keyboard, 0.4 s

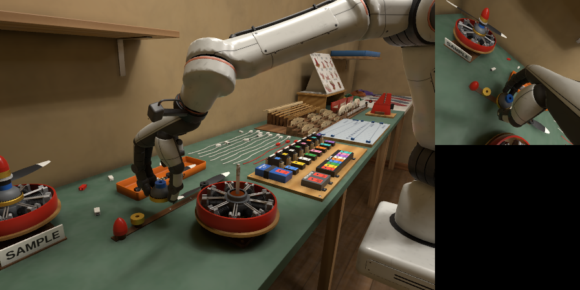R -119 275 554, 4 100 2, -78 1 62, 46, tips 22 33 176, 34 101 178, 9 101 178, -14 61 79, -31 59 72. Base. Camera 334, 0 29 96, 100 -1 0

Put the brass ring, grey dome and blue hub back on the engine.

> d47 r44 s9 x15
